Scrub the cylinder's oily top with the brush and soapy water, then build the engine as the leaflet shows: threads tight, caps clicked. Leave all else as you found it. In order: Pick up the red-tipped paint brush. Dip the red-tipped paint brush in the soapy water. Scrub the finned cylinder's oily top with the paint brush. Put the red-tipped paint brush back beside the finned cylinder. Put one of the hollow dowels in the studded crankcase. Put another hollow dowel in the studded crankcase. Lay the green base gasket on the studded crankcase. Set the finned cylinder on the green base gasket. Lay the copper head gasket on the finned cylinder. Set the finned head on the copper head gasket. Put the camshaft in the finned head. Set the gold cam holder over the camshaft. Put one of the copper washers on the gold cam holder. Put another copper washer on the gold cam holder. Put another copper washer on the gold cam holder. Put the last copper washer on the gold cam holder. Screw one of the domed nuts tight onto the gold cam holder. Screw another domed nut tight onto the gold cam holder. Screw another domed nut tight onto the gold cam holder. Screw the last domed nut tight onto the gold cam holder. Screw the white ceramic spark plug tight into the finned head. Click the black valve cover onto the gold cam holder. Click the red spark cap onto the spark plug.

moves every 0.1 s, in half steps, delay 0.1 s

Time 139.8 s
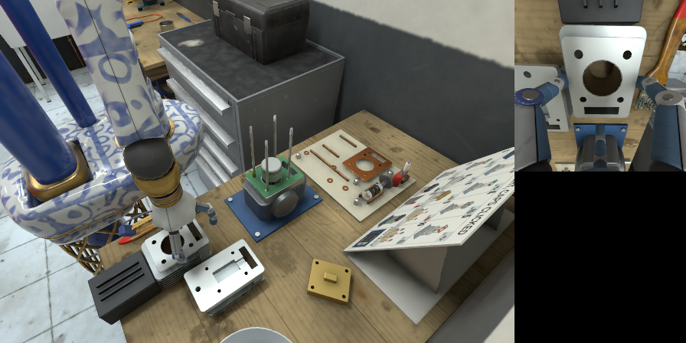C547 R454637329500600500489500599107t500442648i547533648m440535647e439502363

Rt500544492
Rt500545490
Rt500544488
Rt500544486
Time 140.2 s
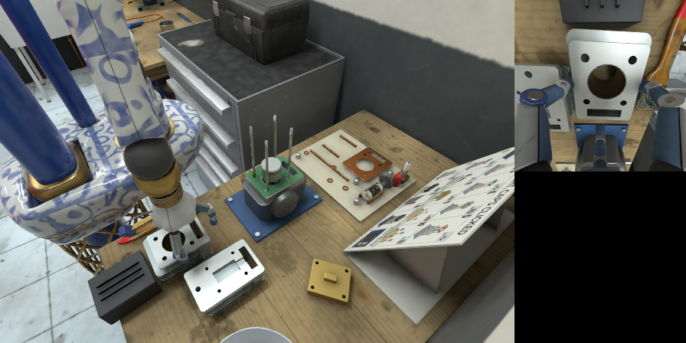C547 R454637329500600500489500599104t500453648i547542647m440535647e439502363

hold
hold
hold
R499494502
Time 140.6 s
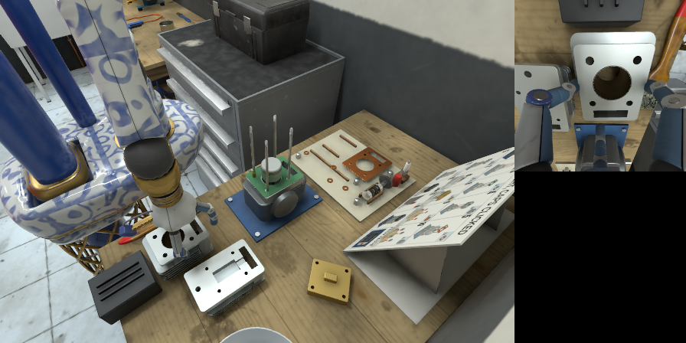C547 R454637329500600499490501599103t500461648i552547646m440535647e439502363

R499488502
R500480500e483490511
R500476500e480488514
R500478500e486490514
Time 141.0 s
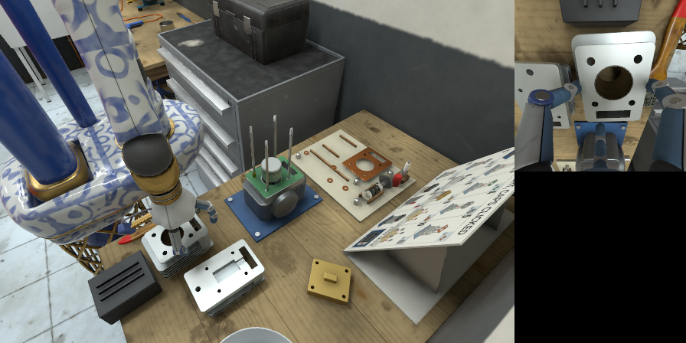C547 R454635329500600500490500599103t500463648i554548645m440535647e437502364

R502476501e489492513
R500482500e493496508
Re499500502
hold
